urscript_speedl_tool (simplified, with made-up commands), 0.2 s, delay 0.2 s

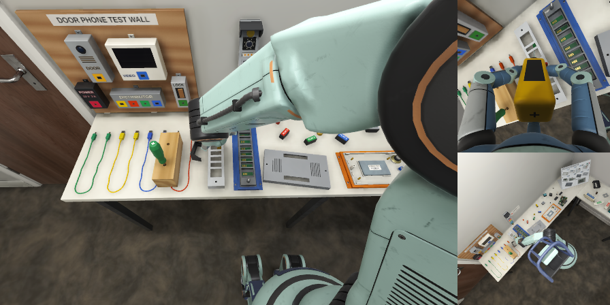R -43 508 381, -2 85 52, 49 47 -74, 40, tips 0 -28 145, 26 15 146, -22 13 145. Base. Camera 682, 0 85 52, 100 0 0

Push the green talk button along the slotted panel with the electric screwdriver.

speedl(in_tool([-0.049, 0.088, -0.005, 0.41, 0.29, -0.44]), a=5)
rq_move(210)
set_thumb([0.000, 0.000, 0.000])
set_index([0.000, 0.000, 0.000])
set_middle([0.000, 0.000, 0.000])
set_base([0.000, 0.000, 0.00])
